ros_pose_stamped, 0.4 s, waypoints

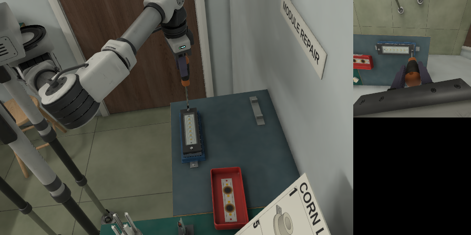R 618 -168 217, 0 0 -100, 15 99 0, 31. Camera 358 -880 759, 20 69 -70, 89 -43 -16
pose: {position: {x: 0.6184, y: -0.1683, z: 0.2174}, orientation: {x: -0.077, y: -0.997, z: -0.001, w: 0.001}}
gripper: {position: 0.0314}

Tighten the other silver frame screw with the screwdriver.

pose: {position: {x: 0.6177, y: -0.1692, z: 0.2076}, orientation: {x: -0.333, y: -0.943, z: -0.001, w: 0.002}}
gripper: {position: 0.0218}
